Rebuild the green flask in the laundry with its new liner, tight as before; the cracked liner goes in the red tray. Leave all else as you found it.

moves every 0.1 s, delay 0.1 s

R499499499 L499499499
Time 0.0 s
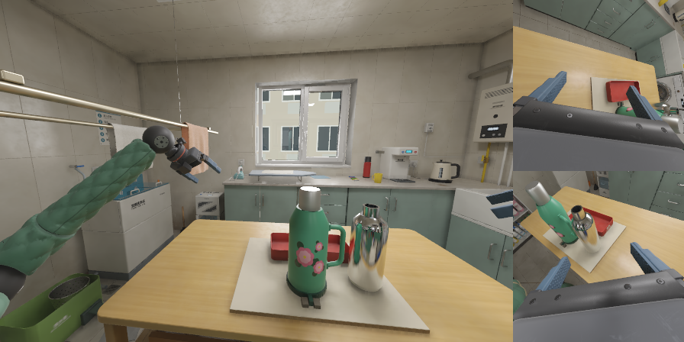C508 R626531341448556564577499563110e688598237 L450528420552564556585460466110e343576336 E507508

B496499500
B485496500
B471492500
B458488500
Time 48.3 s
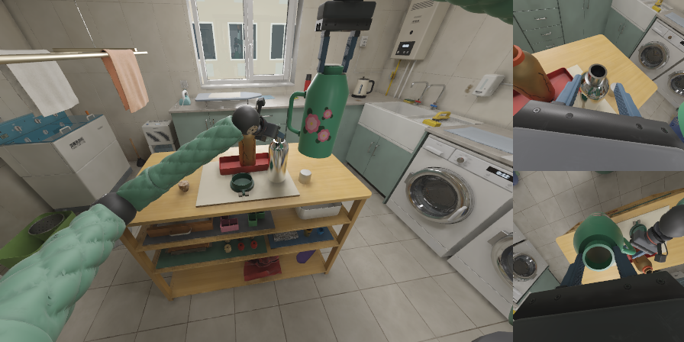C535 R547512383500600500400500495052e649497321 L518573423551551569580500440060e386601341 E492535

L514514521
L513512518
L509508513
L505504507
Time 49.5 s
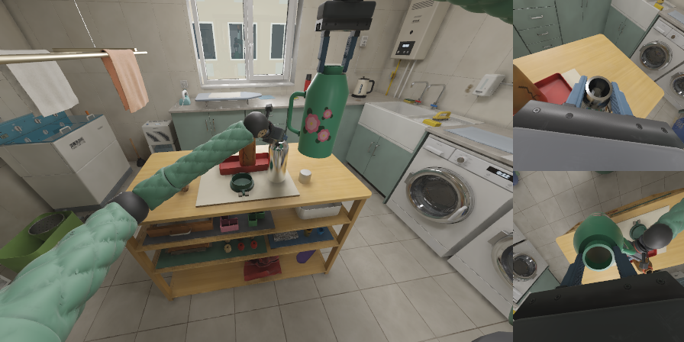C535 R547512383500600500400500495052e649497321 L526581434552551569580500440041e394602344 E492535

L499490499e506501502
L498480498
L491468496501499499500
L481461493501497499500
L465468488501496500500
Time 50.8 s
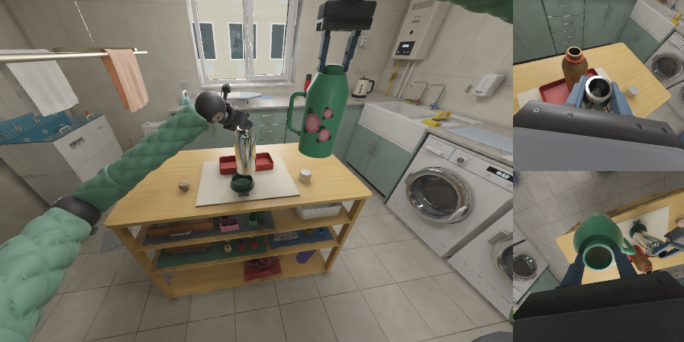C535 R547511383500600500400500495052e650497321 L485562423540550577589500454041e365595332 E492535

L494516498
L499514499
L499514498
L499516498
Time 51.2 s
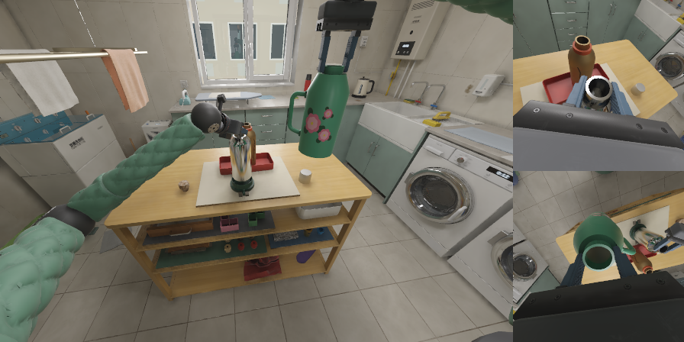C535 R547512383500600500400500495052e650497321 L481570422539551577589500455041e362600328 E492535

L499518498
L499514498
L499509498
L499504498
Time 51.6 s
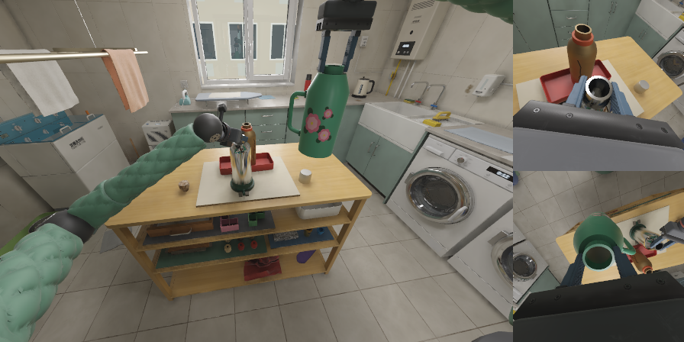C535 R547511383500600500400500495052e649497321 L481577422539550577589500455041e361604325 E492535

hold
hold
L499499499
L499500499500500500519
hold
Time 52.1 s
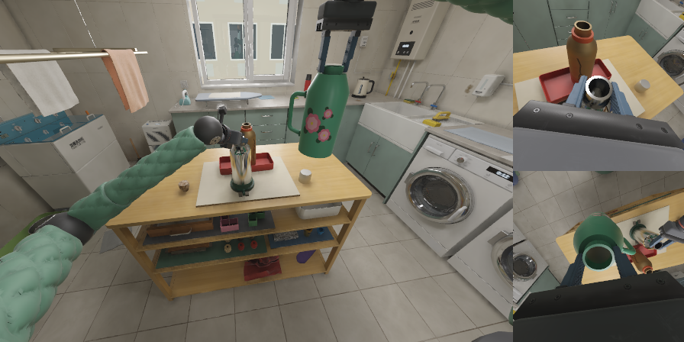C535 R547511383500600500400500495052e649497321 L481578422539550577589500455041e361605325 E492535

hold
L499499499
hold
hold
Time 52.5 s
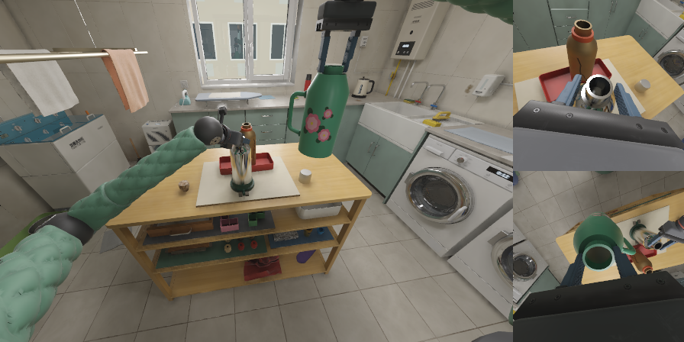C535 R547512383500600500400500495052e649497321 L481579422539550577589500455060e361605325 E492535

hold
L496495493
L493490486e496501496
L488484478e491500493
L487480476500500500514
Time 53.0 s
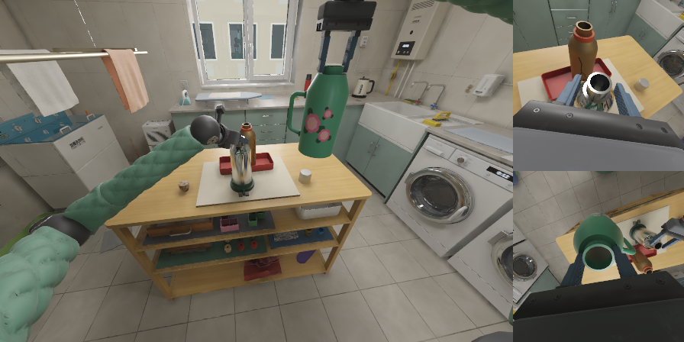C535 R547512383500600500400500495052e649497321 L479576418539550577589500455060e359605324 E492535

L490478495501502499500
L496477520502503499500
L502484539502504498500
L505490547503504498500
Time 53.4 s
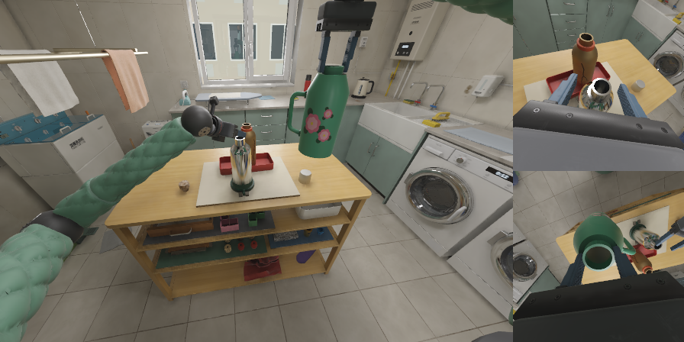C535 R547511383500600500400500495052e650497321 L477568421541549577588500453074e357601324 E492535

L504498549503504498500e519501514
L504502547503504498500e520503513
L502506543503504498500e519504511
L501508537503503499500e517503510
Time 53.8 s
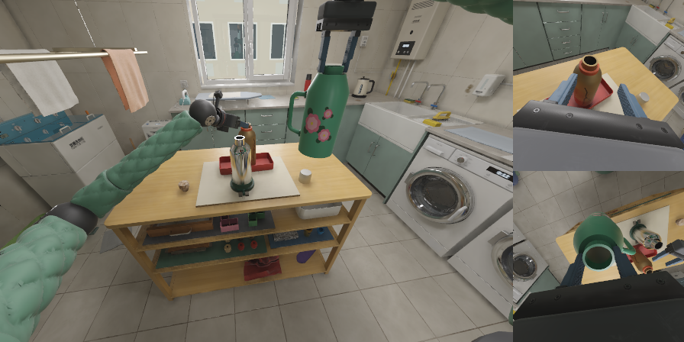C535 R547512383500600500400500495052e649497320 L479568441547545576585499447074e363599329 E492535

L500508528503502499500e514504508
L501505518e511504506
L500502509e508503504
hold
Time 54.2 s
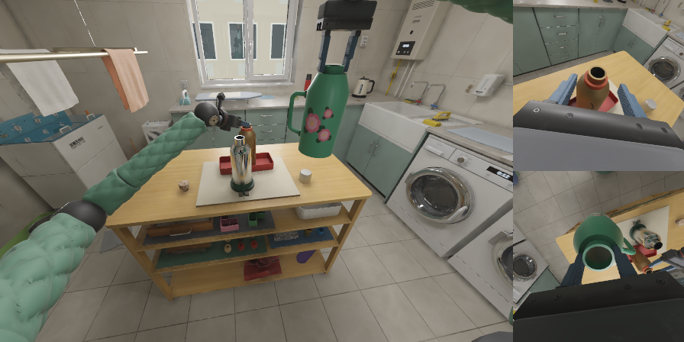C535 R547511383500600500400500495052e649497320 L480571452550542576583500445074e368600332 E492535

hold
hold
L501505501500501500500
L504511506
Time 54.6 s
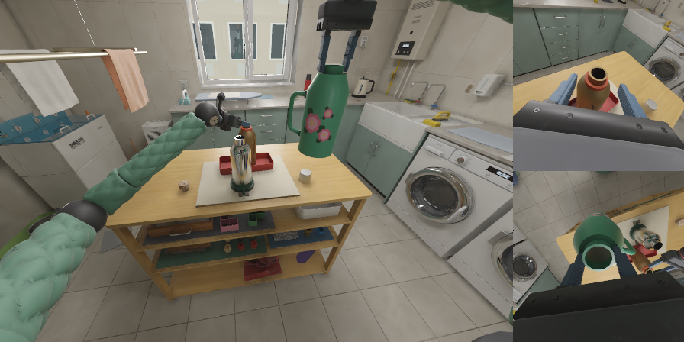C535 R547511383500600500400500495052e649497321 L479571453550542576583500445074e368600332 E492535

L509514514
L513513520e518497512
L514511519e513488512
L510507515e511489510
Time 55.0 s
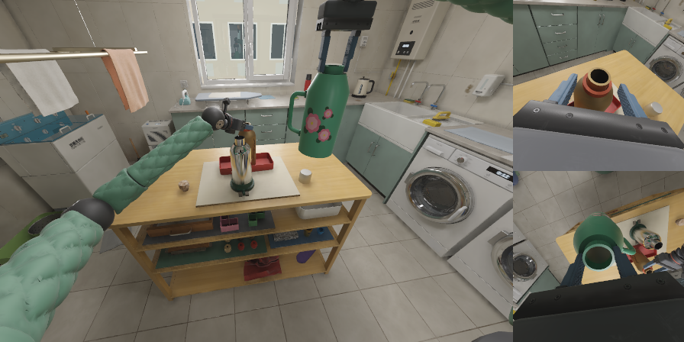C535 R547511383500600500400500495052e649497320 L484578460551542575583500444074e372600334 E492535

L505504508e510496507
L503502504
hold
L500498500
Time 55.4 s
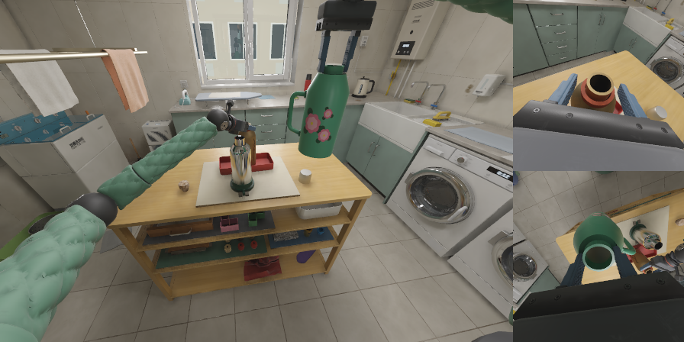C535 R547511383500600500400500495052e649497320 L487580464551542575583500444074e374597337 E492535

L499498499500500500479
hold
hold
hold
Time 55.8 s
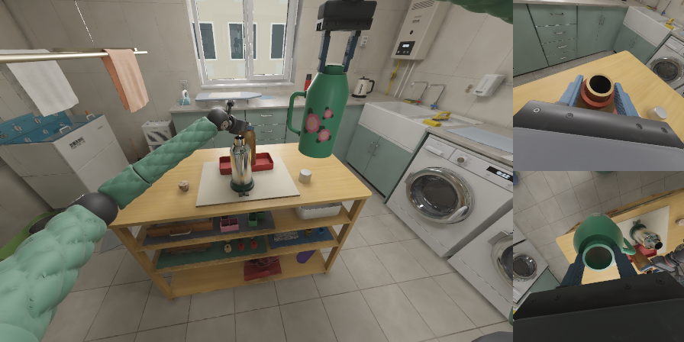C535 R547512383500600500400500495052e649497320 L487580464551542575583500444055e375597337 E492535

L499497498
L499491498
L499483499
L500472498
L499465494
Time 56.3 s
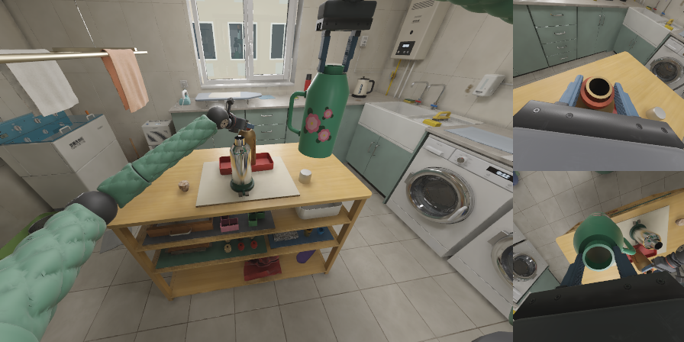C535 R547512383500600500400500495052e649497320 L487578464551542575583500444055e375596337 E492535

L497471479500498500500
L494484463500497500500
L493495453500496500500e484514486
L492502451500496500500
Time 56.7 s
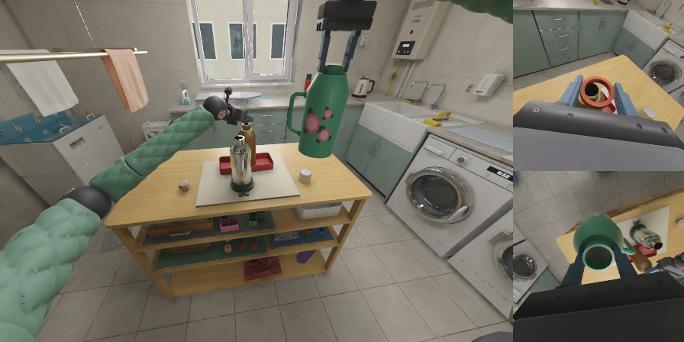C535 R547512383500600500400500495052e649497320 L486567456549542576584500446055e370591337 E492535

L493506451500496500500
L493505451500496500500
L494505455500496500500
L494504459500497500500e490514487
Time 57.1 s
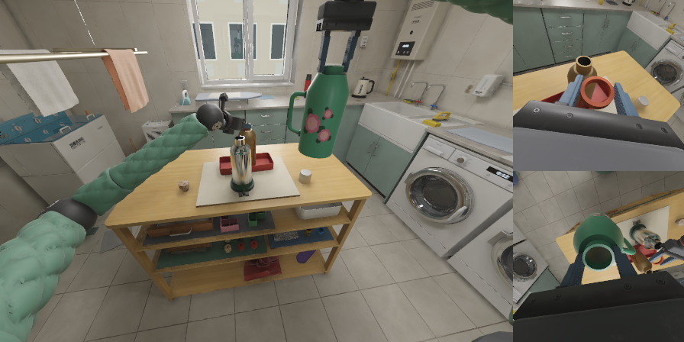C535 R547512383500600500400500495052e650497321 L483569436544542579587500452055e362597330 E492535

L495503469500498500500
L497501479
L498500489500499500500
L499500496
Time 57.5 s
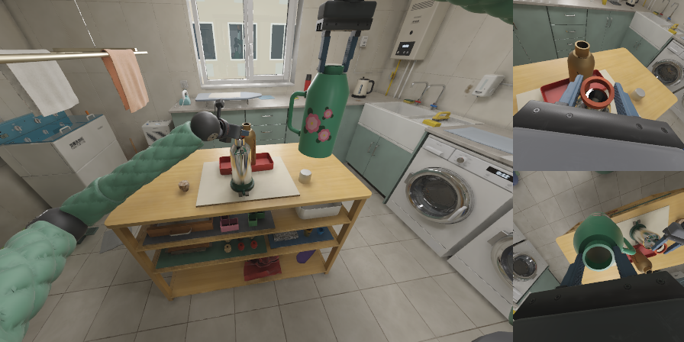C535 R547511383500600500400500495052e649497321 L481570422541542581589500455055e358601325 E492535

hold
hold
L499502499
L499505499
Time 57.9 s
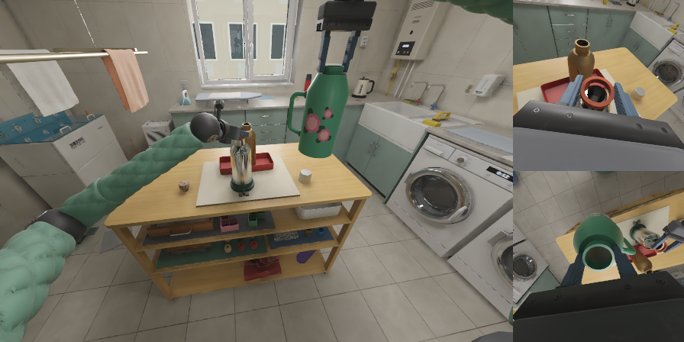C535 R547512383500600500400500495052e649497321 L481571422541542581589500455055e358601325 E492535

L500508499
L500509499
L499512499
L499513499
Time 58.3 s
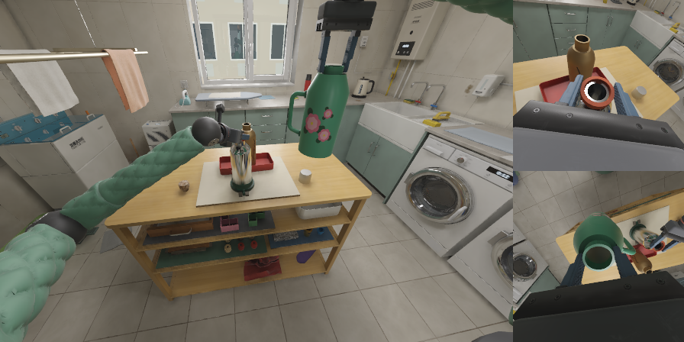C535 R547511383500600500400500495052e649497321 L482574422541542581589500455055e358603324 E492535

L499510499
L499506498
L499502498
L499500499500500500517
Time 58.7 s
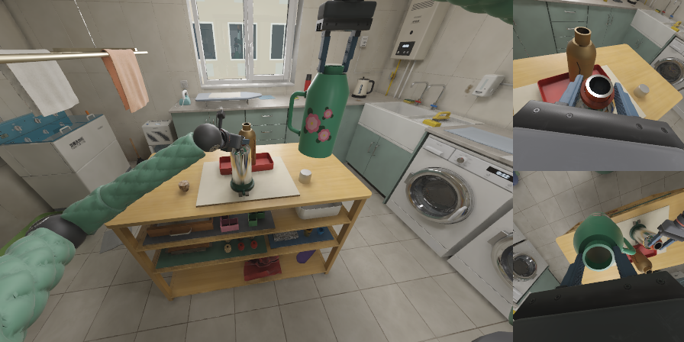C535 R547512383500600500400500495052e649497321 L481579422541542581589500455055e357605322 E492535

L499499499
hold
hold
R497498499 L499497498
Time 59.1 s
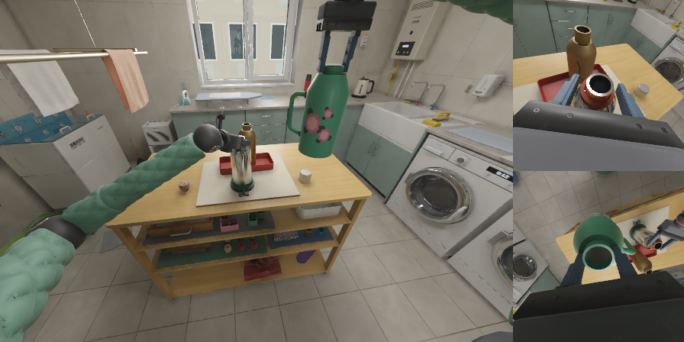C535 R547512383500600500400500495052e649497321 L481580422540542581589500455072e357605322 E492535

R491496502500498500500 L496494492
R483495506500495500500 L491491484500500500494
R470493513500492500500e472490523 L483487475e486499489
R459491518500489500500e462487529 L475486470500499500500
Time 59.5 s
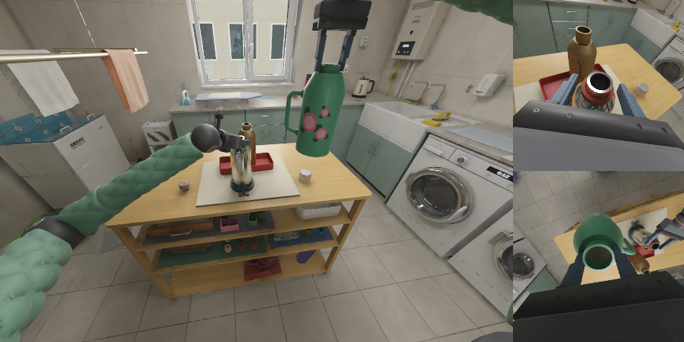C535 R544511385500600500400500492052e646496323 L480578419540542581589500455072e355605321 E492535

R452490522500487500500e456487532 L463495477500497500500
R450491524501486500500e453490533 L454508487499495500500
R451493524501486500500e451494533 L453522493499494500500
R451496524500485500500e449496532 L456531493499493500500
